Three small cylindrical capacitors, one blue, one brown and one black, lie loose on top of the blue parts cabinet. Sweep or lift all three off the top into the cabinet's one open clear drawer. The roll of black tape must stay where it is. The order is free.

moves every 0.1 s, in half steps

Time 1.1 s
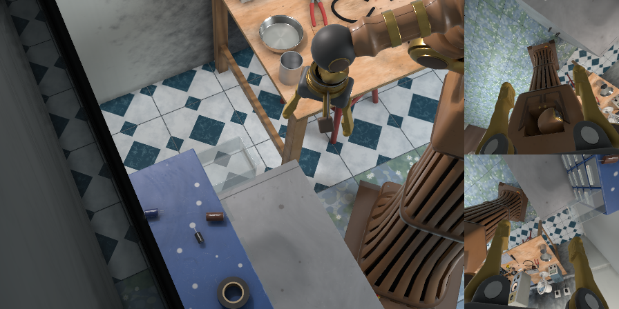C562 R542734392501600499406501533100e614658413 L623730350501600499406501534100e699681346

R502500504500500500494 L504500504
R490504497498496500500
R471516482492490501487
R447532461486482501500
R424548443480474501488
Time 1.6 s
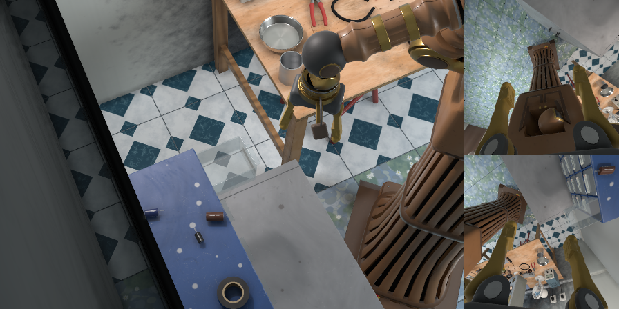C562 R537737388501600495404502528079e610658413 L624730350500600500406501534100e699681346

R407558430476468502500
R399562422474466502489e347542464
R395564421474466502500
R395566421472464502489
R393566419472464502500
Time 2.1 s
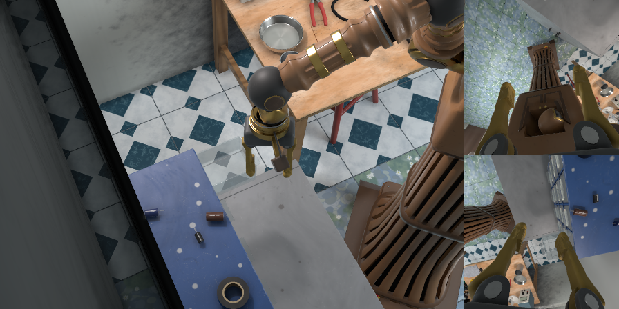C562 R517749372504598480400505504051e584662412 L623730350500600500406500534100e699681346

R393566421472464502490
R393564421472466504500
R395564423472466504493e361632461
R401562426474468504500e375646458
R410556434476472502497e389658457
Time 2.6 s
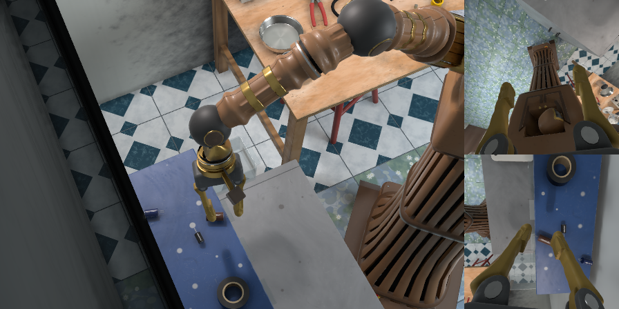C562 R496762356511593466402504479033e557679411 L623730350500600500406500534100e699681346

R427546449478478501500
R446534463482482501500
R467522480
hold
R496502500496498502500
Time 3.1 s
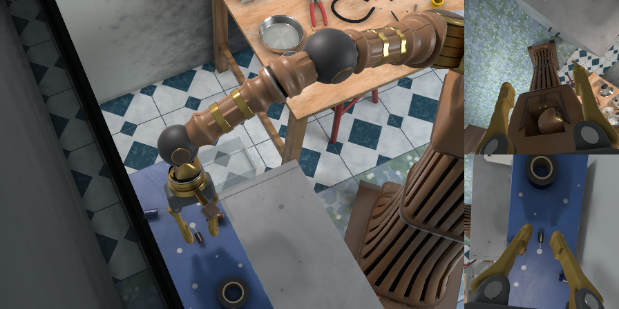C562 R486768349515590459405501469032e545696409 L623730350500600500406501534100e699681346

hold
R504498506
hold
hold
hold
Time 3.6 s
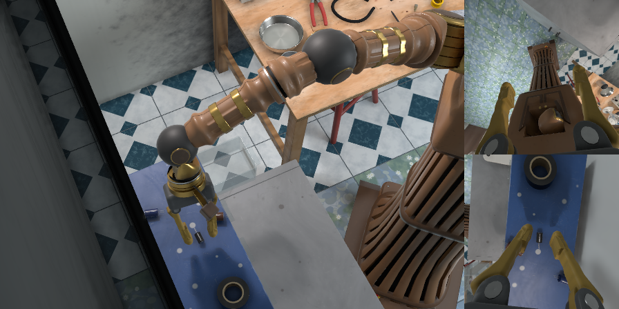C562 R486768349514590458405501469032e545697409 L623730350501600500406501534100e699681346

hold
R509496509
hold
hold
hold
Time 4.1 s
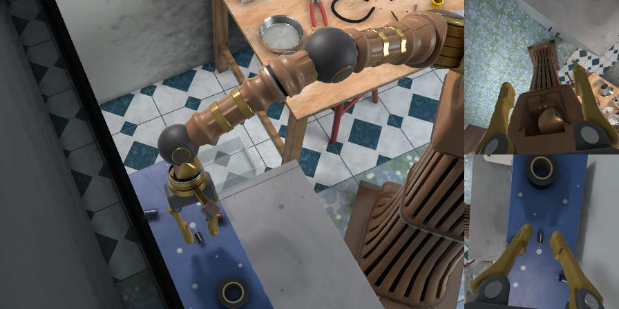C562 R486768349514590458405501469032e545696410 L623730350501600500406501534100e699681346

hold
R502518506
R500538504500502502500
R500550504
R502546504500502502484
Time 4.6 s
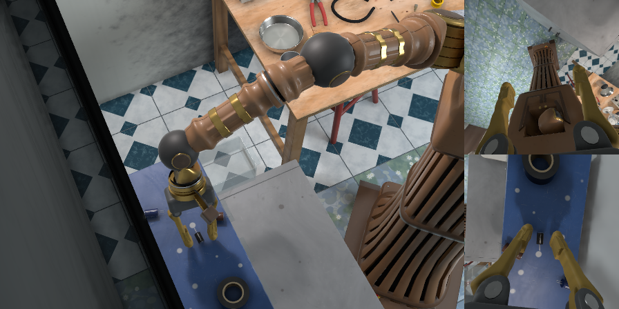C562 R486774349514590458405500469032e544698409 L623730350501600500406501534100e699681346

R504532506
hold
R506506508
hold
hold
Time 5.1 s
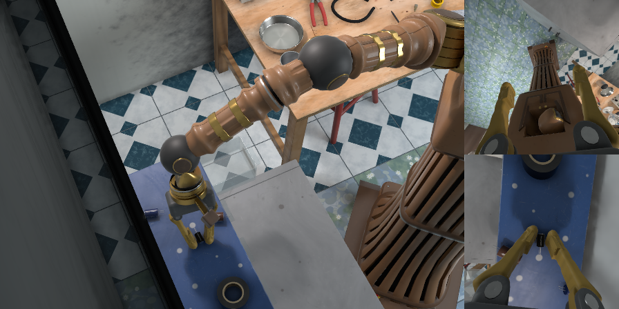C562 R486777349513590458405500470016e543700409 L623730350501600500406501534100e699681346

R504500506500500500492
hold
hold
hold
hold
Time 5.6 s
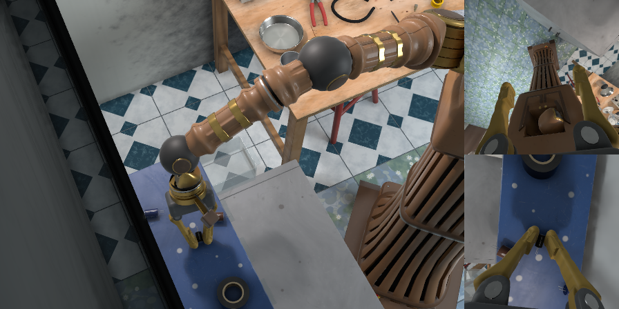C562 R486777349513590458405500470011e543700409 L623730350501600500406501534100e699681346

R506498506500500500496
hold
hold
R504476508500506502500
R505456516502512502500
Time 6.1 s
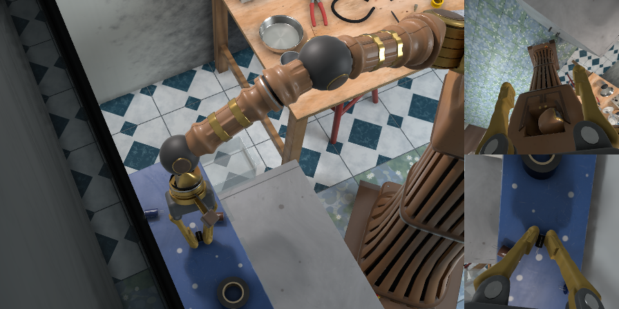C562 R485776349513590458404500471011e543700409 L623730350501600500406501534100e699681346

R505446544506524502500
R507454580508534499500 L502498506
R507470612510540499500e527450510
R508486630512544499500
R511494638514546499500
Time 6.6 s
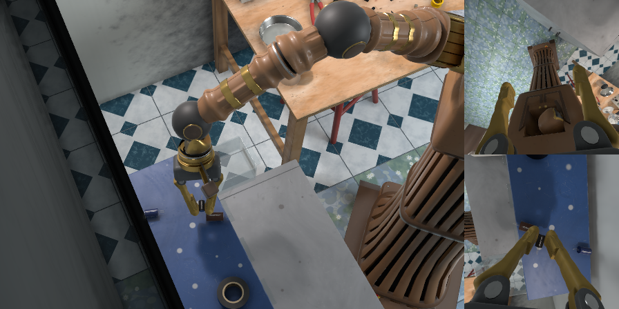C562 R486770365503592461400501494011e549686415 L623730350501600500406501534100e699681346

R519500637514548499500
R533500634514548499500
R546504627514546499500e544460493
R559516614514546499500e547468481
R564532598514544499500e540480469
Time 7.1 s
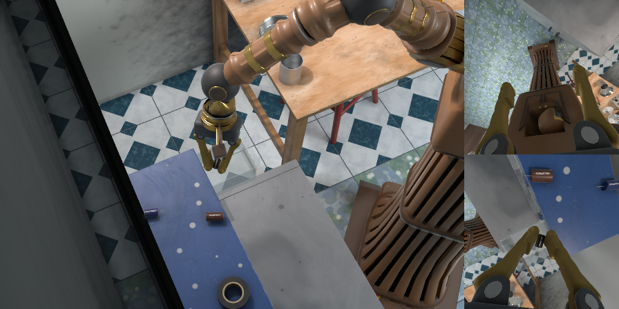C562 R494771389493595470403501526011e558673422 L623730350501600500406501534100e699681346

R551560571512538499500e513508459
R531582544508530499500e485534453
R513594523506520500500e463554454
R505592512e453562461
R503576508e458558467
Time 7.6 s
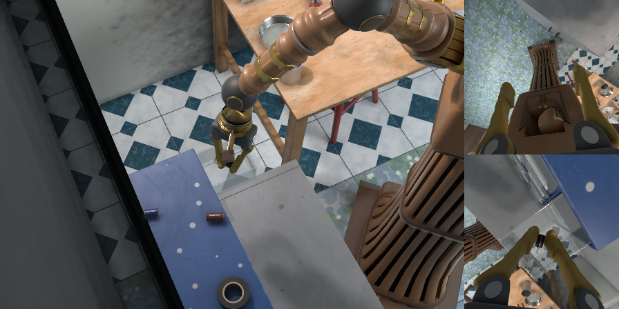C562 R499787395489596476409500542011e556675421 L623730350501600500406501534100e699681346

R502556506500502502510
R502534506500500502508
hold
hold
hold
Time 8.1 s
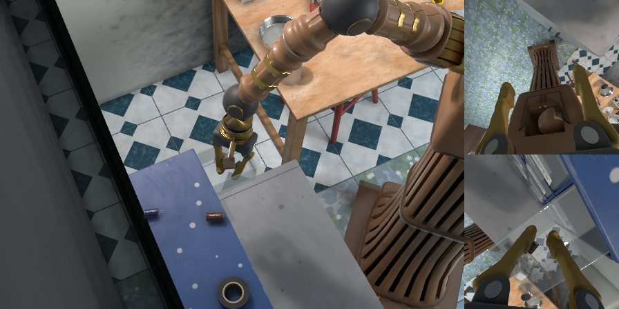C562 R499794395489596476409500542019e552679422 L623730350501600500406501534100e699681346

hold
hold
hold
R498496506
R497496508
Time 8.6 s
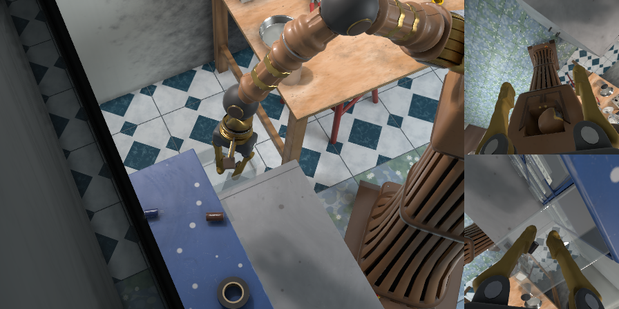C562 R499794395489596476409499542019e552679422 L623730350501600500406501534100e699681346

hold
hold
R500496506
hold
hold
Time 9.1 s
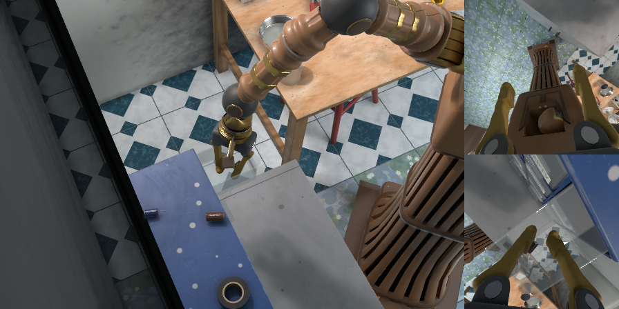C562 R499793395489596476409499542019e551679422 L623730350501600500406501534100e699681346

R500472504
R500444504
R500408504498506500500
R498384502498512502500
R486378493496522504500e568474438
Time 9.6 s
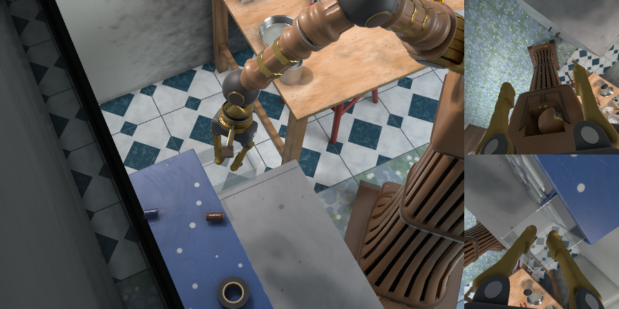C562 R499780395487596476411499545019e558673421 L623730350501600500406501534100e699681346

R469388480496532506504
R445420461494540506500
R428454444492546506507
R418482437493548508500
R412494433493550508500
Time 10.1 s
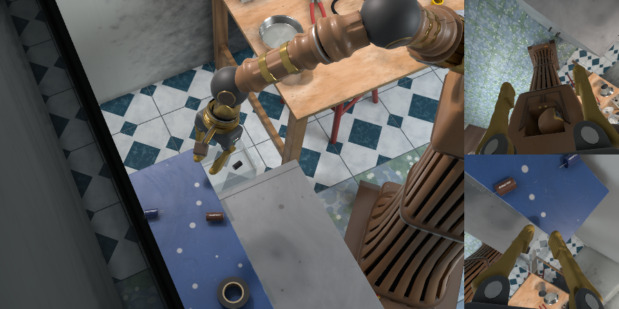C562 R487768386476595478427498568027e565673411 L623730350501600500406501534100e699681346

R409498432491552509500
R409498432491552511505
R411500431491552511500
R412500433491550511500
R420500439493548508500
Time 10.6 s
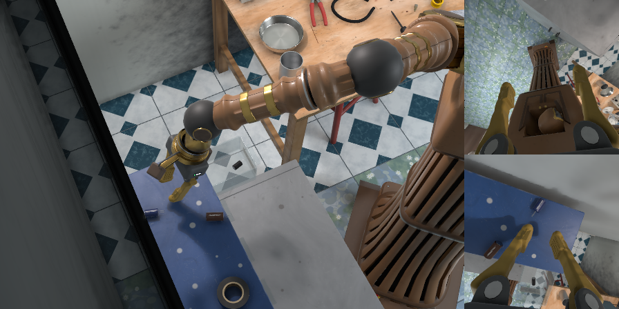C562 R468768372464592484455498589032e561688397 L623730350500600500406501534100e699681346

R428500446493542508503
R445500459495534508500
R460500472494524506500
R479500487496516504500
R492498497
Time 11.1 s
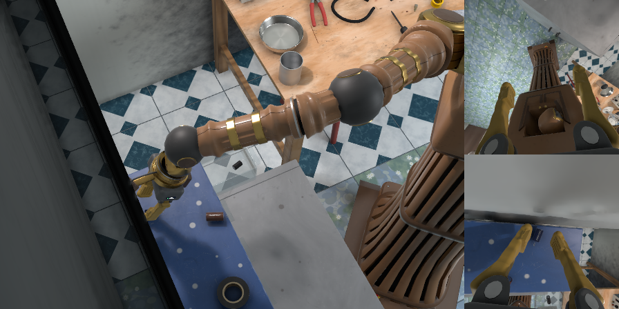C562 R458768364459590489473500596035e555702392 L623730350500600500406501534100e699681346

hold
hold
hold
hold
hold
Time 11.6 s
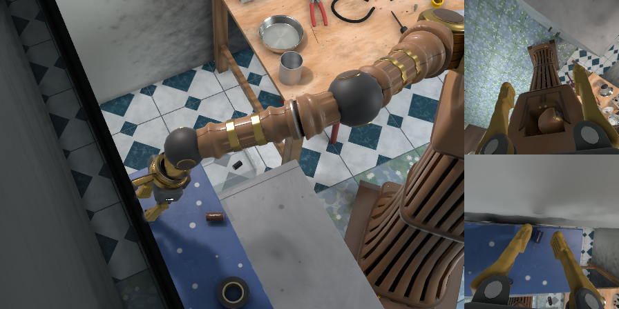C562 R458768364458590489474500597035e555702392 L623730350501600500406501534100e699681346

hold
R504498506
hold
hold
R504520502
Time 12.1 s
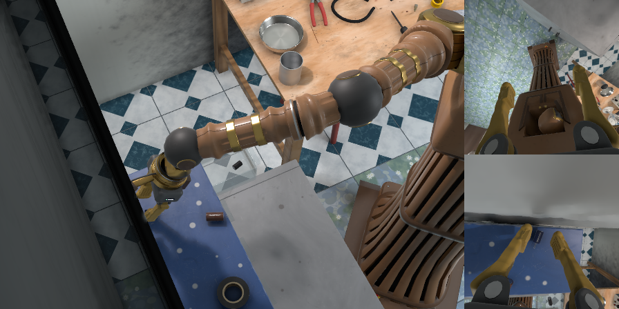C562 R458768364458590489474500597035e555702392 L623730350501600500406501534100e699681346

R504540500498498502500e483562487
R502550502e483570485
R502548504498498502485e483568487
R504532506e483560489
R504518506e484550495
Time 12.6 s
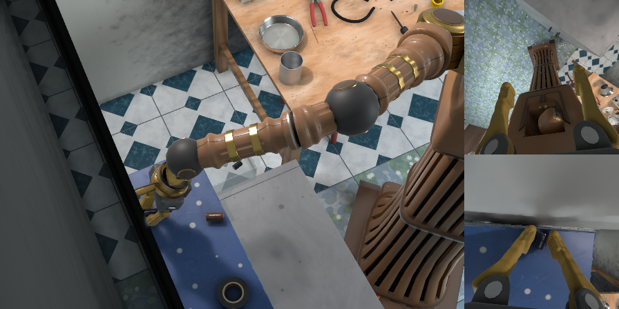C562 R458777363458590488473500596020e554707390 L623730350501600500406501534100e699681346

hold
hold
hold
R504502506500500500490
hold
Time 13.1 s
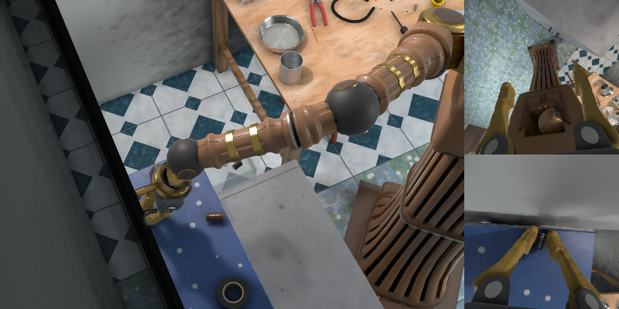C562 R458777363457590488473500596015e554707390 L623730350501600500406501534100e699681346

hold
hold
hold
R504500506500500500495
hold
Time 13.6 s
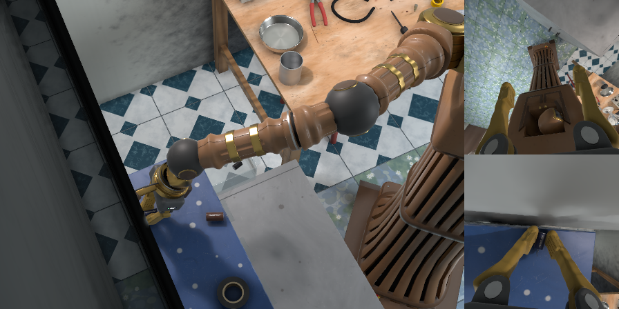C562 R458777363457590488473500596014e554707390 L623730350501600500406501534100e699681346

hold
R506478508500502498500
R513456513500504498500
R534448536500508496500
R564454562500510496500
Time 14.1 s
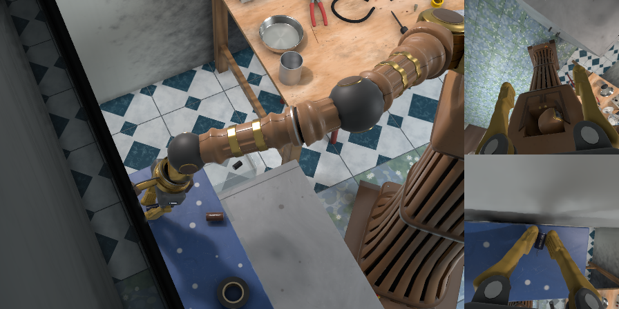C562 R460772365458590489475500597014e556704390 L623730350501600500406501534100e699681346

R588472585500512494500
R602486596501512492500
R607496601501514492500e561450488
R609502603503514490500e559458490
R607506605503514490500e554464493
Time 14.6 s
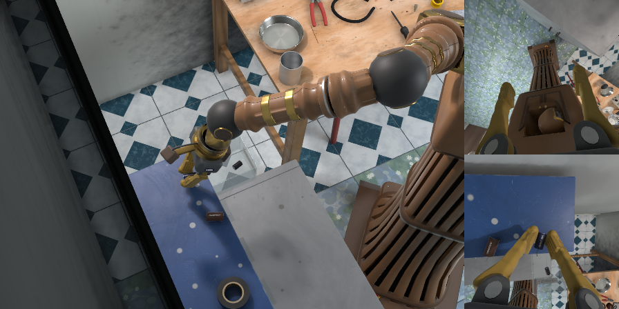C562 R480770383462592493484501599014e569686391 L623730350501600500406501534100e699681346

R603514600501514490500e544474495
R579542581501512492500
R554572555502510494500
R528592532
R513594517
